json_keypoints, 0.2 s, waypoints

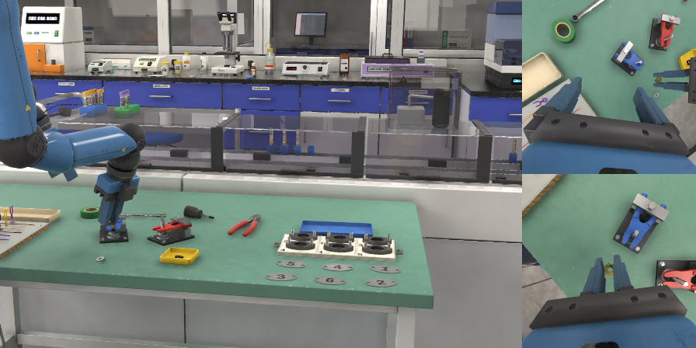R 428 -45 79, -5 37 -93, 99 12 -1, 19. L 405 121 169, 37 -14 -92, -12 -99 10, 94. Camera -504 -1473 572, 70 68 -22, 70 -71 1
{"right": {"points": [434.4, -88.7, 190.2, 408.7, -47.1, 78.9, 447.0, -42.3, 78.5]}, "left": {"points": [360.6, 137.4, 279.3, 397.6, 64.8, 174.4, 411.7, 177.3, 163.3]}}

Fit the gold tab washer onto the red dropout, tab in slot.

{"right": {"points": [464.5, -91.5, 197.1, 438.1, -55.9, 84.6, 467.7, -47.3, 84.5]}, "left": {"points": [360.7, 137.4, 279.3, 397.6, 64.8, 174.4, 411.7, 177.3, 163.3]}}
